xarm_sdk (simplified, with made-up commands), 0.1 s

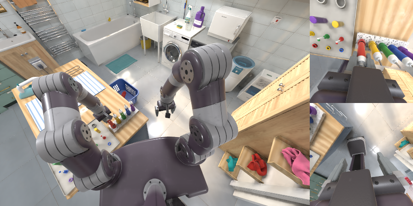R 318 -145 271, 0 0 -100, 0 -100 0, 94. L 397 259 171, -1 0 -100, 59 -80 0, 27. Base. Camera 11 -13 896, 53 -11 -84, -21 -98 0
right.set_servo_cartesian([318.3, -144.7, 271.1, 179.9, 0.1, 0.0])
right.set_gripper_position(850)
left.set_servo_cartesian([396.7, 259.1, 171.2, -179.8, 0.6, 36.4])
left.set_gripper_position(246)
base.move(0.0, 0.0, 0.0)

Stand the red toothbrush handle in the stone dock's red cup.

right.set_servo_cartesian([318.4, -144.9, 271.1, 180.0, 0.1, 0.0])
left.set_servo_cartesian([396.2, 257.7, 162.3, -179.8, 0.5, 36.5])
left.set_gripper_position(201)
base.move(0.1, 0.2, 0.0)
